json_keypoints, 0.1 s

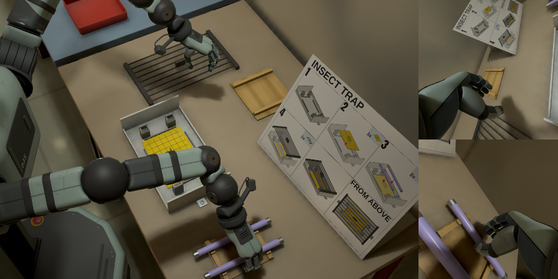R 652 -197 41, -1 -1 -100, 57 -82 0, 29, tips 12 18 105, 18 60 105, 3 60 105, -10 60 102. L 533 304 151, -1 0 -100, -100 7 1, 41, tips 12 -13 105, 18 -66 105, 3 -66 105, -11 -66 102. Base. Camera 565 -700 1204, 0 58 -81, 100 1 0
{"right": {"points": [653.4, -196.1, 161.1, 637.9, -177.0, 41.1, 666.3, -217.4, 41.1], "thumb": [12.3, 17.9, 104.6], "index": [17.6, 59.6, 105.3], "middle": [3.5, 60.1, 105.1], "ring": [-10.4, 59.9, 102.3]}, "left": {"points": [534.1, 303.7, 270.5, 503.3, 305.6, 150.7, 563.6, 301.7, 150.4], "thumb": [12.4, -12.6, 104.6], "index": [17.7, -65.8, 105.1], "middle": [3.4, -65.7, 105.0], "ring": [-10.6, -66.1, 102.3]}, "base": [0.0, 0.0, 0.000]}

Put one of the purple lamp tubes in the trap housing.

{"right": {"points": [653.5, -195.5, 147.4, 640.5, -179.6, 27.4, 664.4, -213.5, 27.5], "thumb": [12.3, 22.4, 104.6], "index": [17.6, 54.6, 105.3], "middle": [3.5, 55.1, 105.1], "ring": [-10.4, 54.9, 102.3]}, "left": {"points": [533.8, 303.4, 270.7, 502.7, 305.3, 150.9, 563.6, 301.3, 150.6], "thumb": [12.7, -12.0, 104.7], "middle": [3.5, -66.4, 105.2], "ring": [-10.5, -66.3, 102.3]}, "base": [0.1, -0.2, 0.001]}
